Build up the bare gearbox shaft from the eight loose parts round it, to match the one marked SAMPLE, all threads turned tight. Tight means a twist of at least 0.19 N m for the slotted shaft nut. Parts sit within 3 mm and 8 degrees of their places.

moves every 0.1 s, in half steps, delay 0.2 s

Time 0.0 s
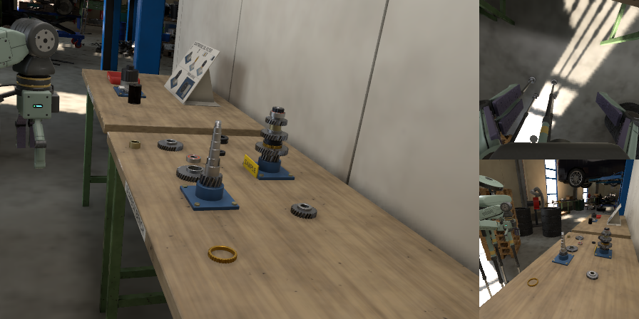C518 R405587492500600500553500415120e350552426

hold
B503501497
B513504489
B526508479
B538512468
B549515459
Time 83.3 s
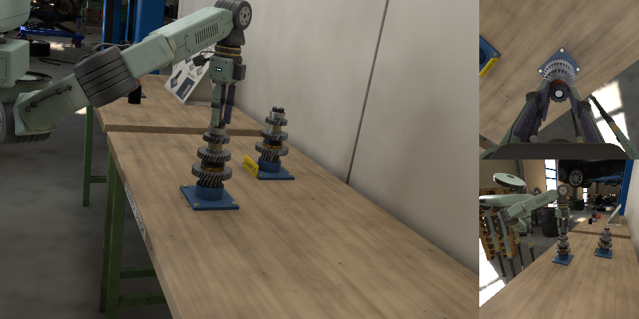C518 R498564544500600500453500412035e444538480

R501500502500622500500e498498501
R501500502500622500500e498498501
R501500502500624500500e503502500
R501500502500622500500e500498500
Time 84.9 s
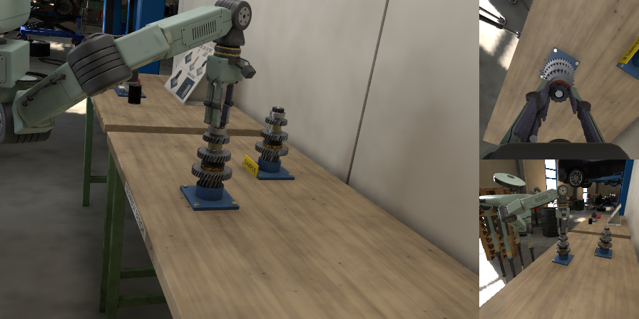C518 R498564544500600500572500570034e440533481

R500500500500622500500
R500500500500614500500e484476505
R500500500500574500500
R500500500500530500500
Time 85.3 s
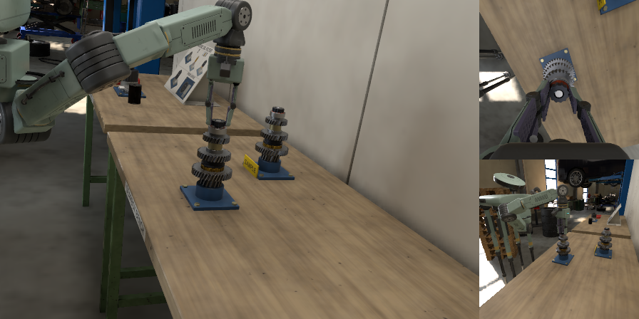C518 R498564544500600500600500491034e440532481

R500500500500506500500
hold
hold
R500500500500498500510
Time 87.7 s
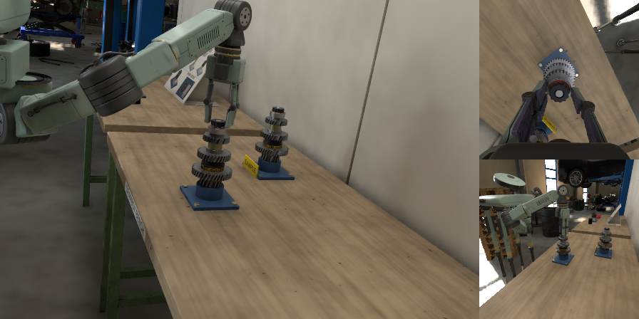C518 R498564544500600500401500514044e446541481

R500500500500380500500e499502498
R500500500500380500500e502504499
R500500500500384500500e499498498
R500500500500382500500e500502500
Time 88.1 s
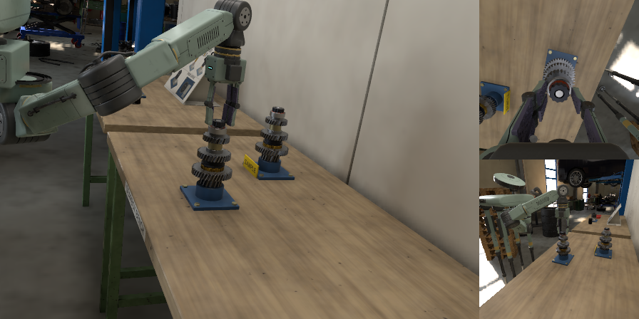C518 R498564544500600500423500436044e446541481

R500500500500386500500e500502500
R500500500500404500500e497498500
R500500500500430500479
R500500500500462500500
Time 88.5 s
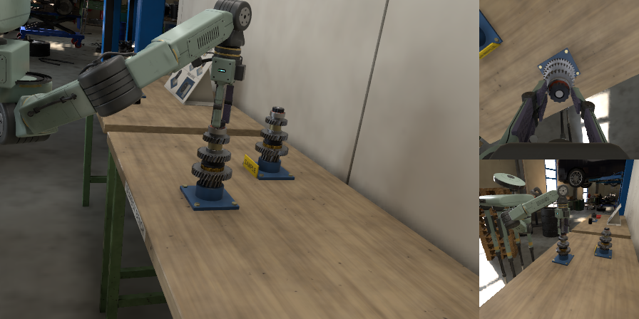C518 R498564544500600500484500401044e446542480

R500500500500496500500
R500500500500548500500
R500500500500594500500e476464498
R501500502500618500500
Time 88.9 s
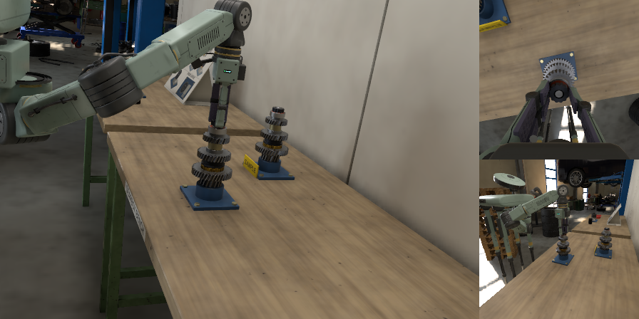C518 R498564544500600500512500401035e446542480

R501500502500624500500
R501500502500624500500e484476502
R501500502500622500500e490484503
R501500502500620500500e498498501
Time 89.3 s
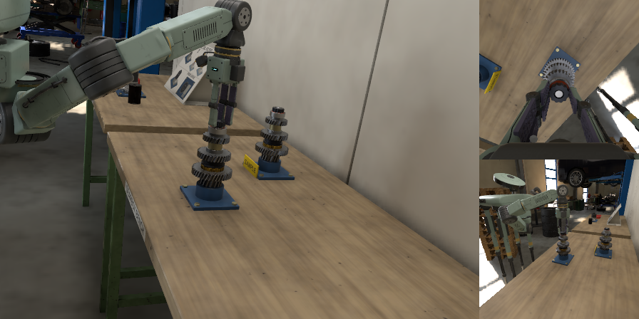C518 R498564544500600500435500424034e442534481

R501500502500620500500e504506499
R501500502500624500500e500500500
R501500502500622500500e501500502
R501500502500622500500e498496501
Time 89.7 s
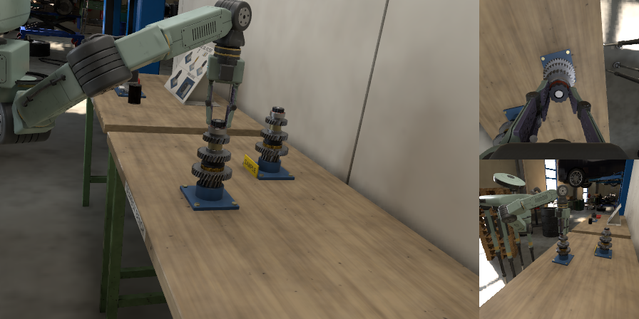C518 R498564544500600500400500500034e441533481

R501500502500622500500e500500500
R501500502500624500500e504506499
R501500502500622500500e500502500
R500500500500624500500e500502500
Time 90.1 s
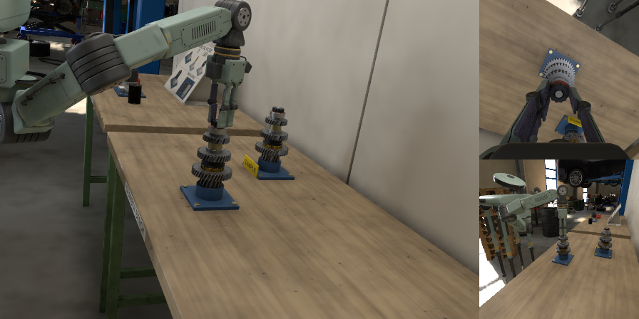C518 R498565544500600500434500575034e440532481

R500500500500624500500e498496501
R500500500500622500500e500498500
R500500500500622500500e504504499
R500500500500624500500e500500500
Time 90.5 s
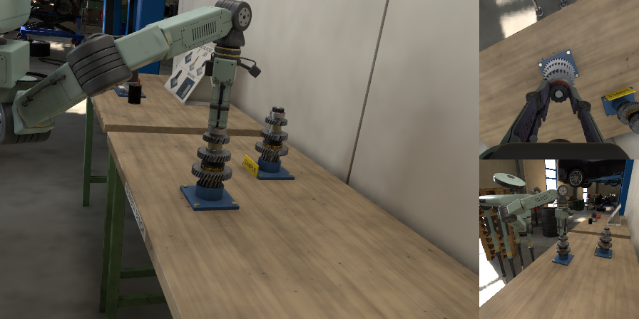C518 R498565544500600500515500599034e440533481

R500500500500622500500e500500500
R500500500500624500500e498498501
R500500500500622500500e498498501
R500500500500624500500
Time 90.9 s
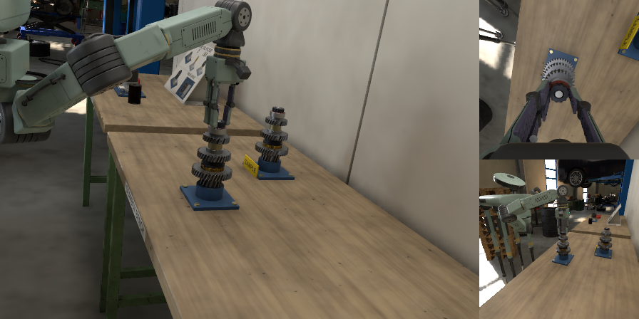C518 R498565544500600500579500561034e440533481

R500500500500614500500e484476505
R500500500500574500500
hold
hold
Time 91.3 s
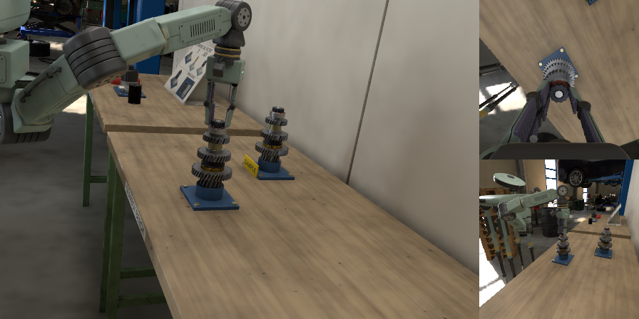C518 R498565544500600500596500473034e438530481

R500500500500500500500
R500500500500500500510
R500500500500498500509
R500500500500490500500
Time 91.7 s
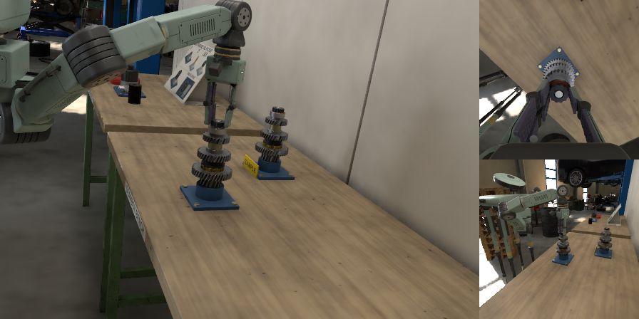C518 R498565544500600500595500469034e438529481

R500500500500454500500e516524495
R500500500500414500500
R500500500500390500500
R500500500500382500500
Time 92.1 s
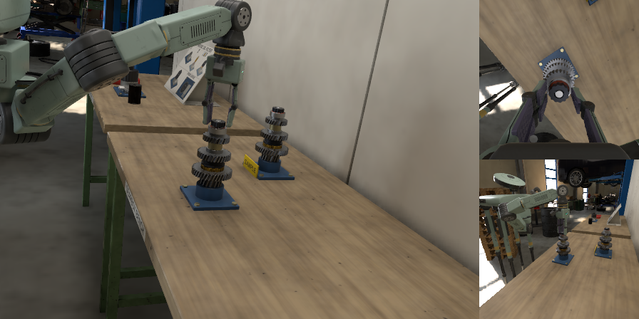C518 R498565544500600500599500489044e439531481

R500500500500380500500
R500502500500382500500
R500500503500382500500e511516502
R500500500500384500500e507506502
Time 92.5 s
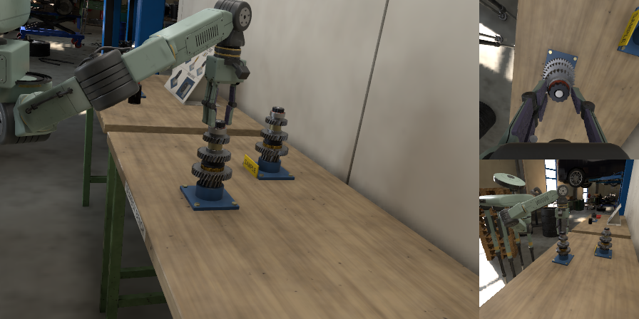C518 R498564544500600500582500557044e444539480

R500498500500382500500e498496501
R500502500500382500500e502504499
R500500500500384500500e497496500
R500500500500382500500e496496498
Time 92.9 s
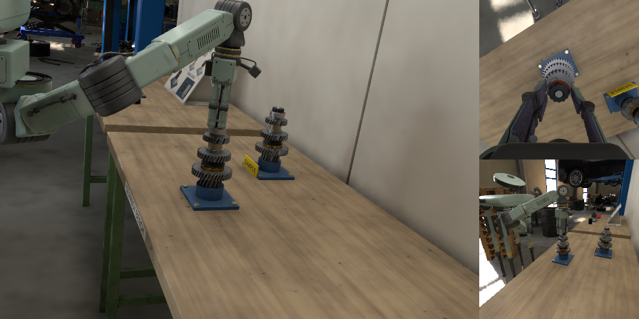C518 R498565544500600500502500600044e446542480

R500500500500382500500e497498500
R500500500502382499500e499500498
R500500500502382499500e502504499
R500500500500380500500e500500500
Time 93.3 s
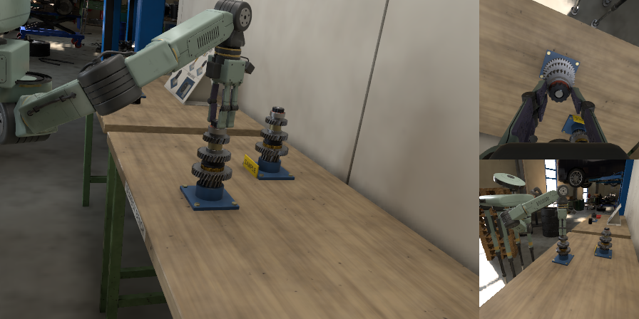C518 R498565544500600500428500569044e446541480

R500500500500380500500e503504500
R500500500500384500500e500500500
R500500500500384500500e500502500
R500500500499380498500e496492501
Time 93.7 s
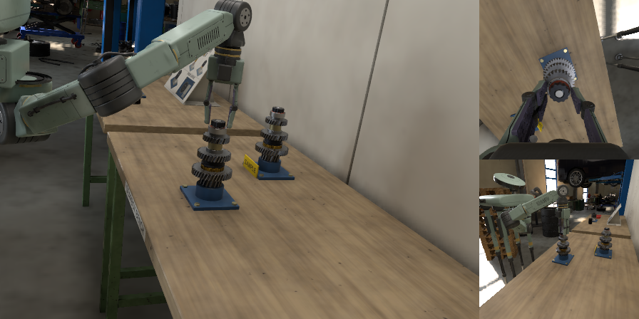C518 R498565544500600500400500492044e446542480

R500500500500382500500e500500500
R500500500500384500500e499498498
R500500500500382500500e506508501
R500500500500384500500e497496500
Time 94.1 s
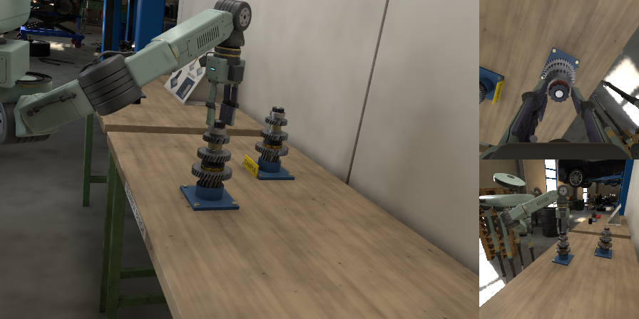C518 R498565544500600500439500421044e446541480

R500500500500406500500
R500500500500430500479e502504499
R500500500500464500500
R500500500500496500500
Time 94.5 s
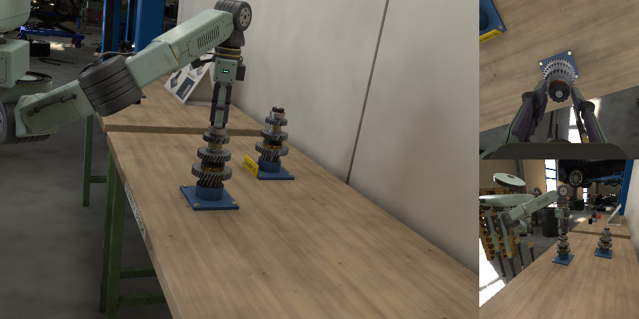C518 R498564544500600500507500400044e446541480

R500500500500548500500
R500500500500594500500
R500500500500618500500
R500500500500624500500
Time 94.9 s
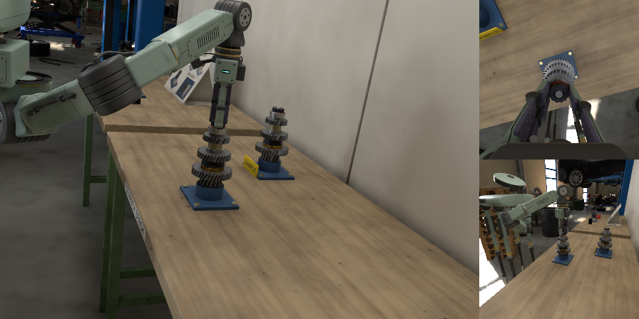C518 R498565544500600500505500400035e446541480

R501500502500622500500
R501500502500622500500e485478504
R501500502500622500500e498496501
R501500502500620500500e503502500
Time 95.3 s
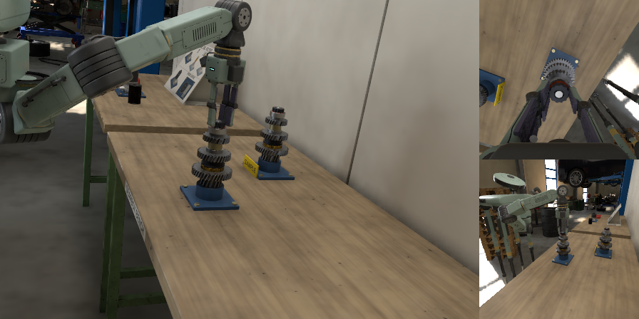C518 R498565544500600500429500430034e441534480

R501500502500624500500e503502500
R501500502500624500500e504504502
R501500502500622500500e498498501
R501500502500622500500e500500500
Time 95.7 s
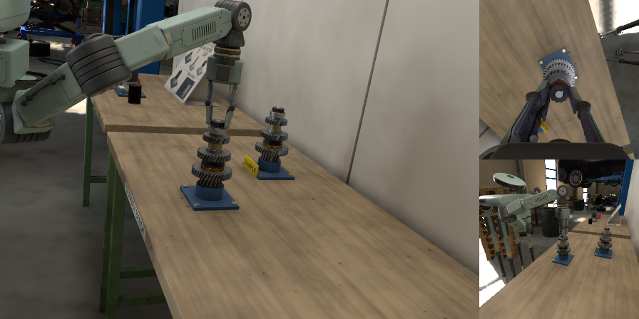C518 R498565544500600500402500521034e440533480

R501500502500622500500e503502500
R501500502500622500500e500500500
R501500502500624500500e500502500
R501500502500622500500e498498501
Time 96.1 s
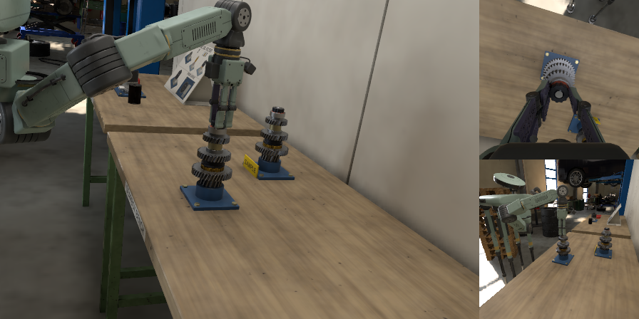C518 R498565544500600500452500588034e441533481

R501500502500624500500e500500500
R500500500500620500500e502504499
R500500500500622500500e500500500
R500500500500622500500e502502499
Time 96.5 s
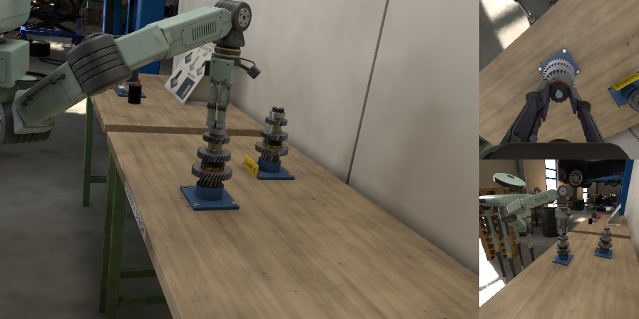C518 R498565544500600500526500597034e440533481

R500500500500624500500e497496500
R500500500500622500500e498498501
R500500500500622500500
R500500500500616500500e481472504
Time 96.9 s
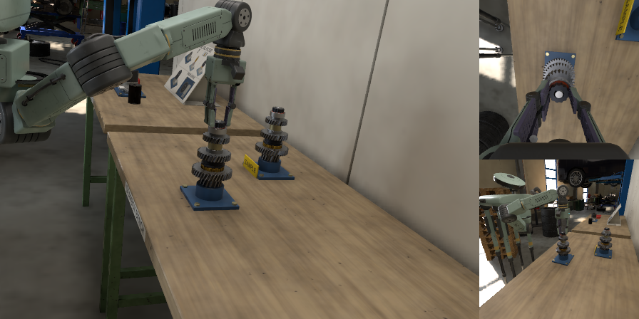C518 R498565544500600500594500533034e441533481

R500500500500574500500
R500500500500532500500
hold
hold
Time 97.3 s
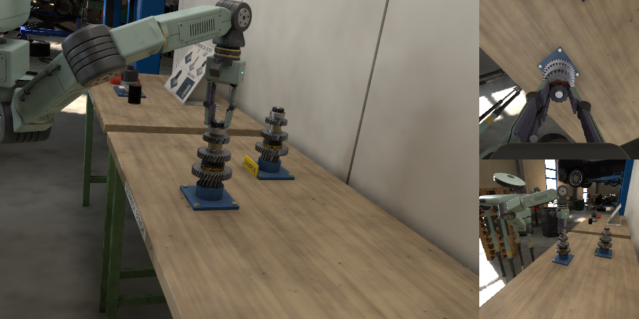C518 R498565544500600500596500471034e438529481

R500500500500498500510
R500500500500490500508
R500500500500452500500
R500500500500410500500
